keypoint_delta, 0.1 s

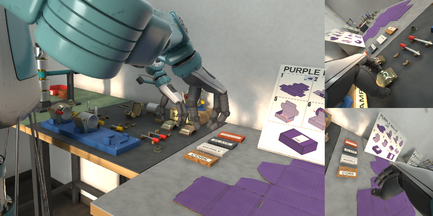R 108 189 598, 0 100 0, 97 0 26, 17, tips 15 31 124, 21 63 126, 4 63 125. L 51 305 984, -2 100 1, -82 -2 57, 58, tips 15 -11 124, 24 -83 125, 6 -83 125. Base. Camera 335, 1 25 97, 100 -6 0

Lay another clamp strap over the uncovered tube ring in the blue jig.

R500500500496500499504500501t500499500i500501500 L500500500508500495492499506t500495500i500505500m500505500 B500500500
